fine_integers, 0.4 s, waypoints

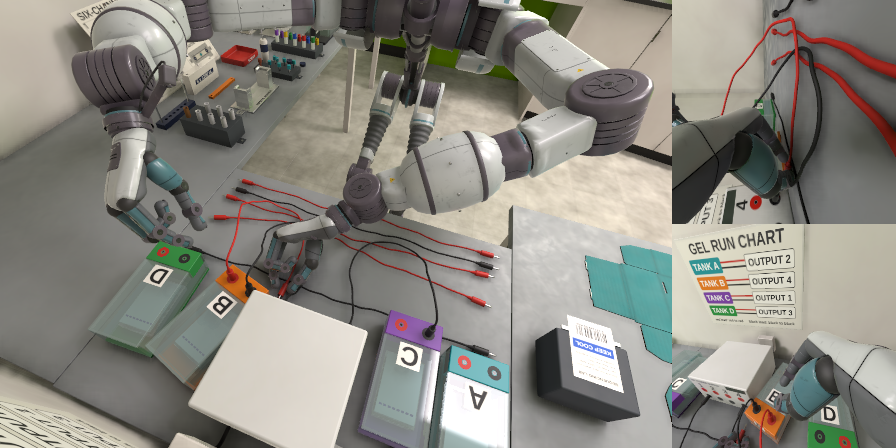R 954 -213 210, 0 57 -82, 100 -1 0, 5, tips 21 40 153, 24 76 155, 9 54 92. L 899 -85 17, 82 0 -58, -4 100 -6, 5, tips 22 -40 153, 24 -76 155, 9 -54 93. Base. Camera 1173 101 632, -60 -17 -78, -33 94 4
95366,-21255,21034,-18778,-18645,-5887,507,2081,3960,15349,2394,7618,15470,890,5395,9249,89907,-8483,1684,-845,21826,-428,534,2150,-3966,15257,2378,-7648,15482,885,-5433,9314,0,0,0

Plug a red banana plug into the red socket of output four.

95418,-21261,21027,-18779,-18645,-5884,477,2099,3970,15350,2366,7536,15486,890,5398,9263,89908,-8479,1584,-861,21846,-445,0,2097,-4583,15338,2381,-6918,15493,885,-5433,9325,-7,-1,1
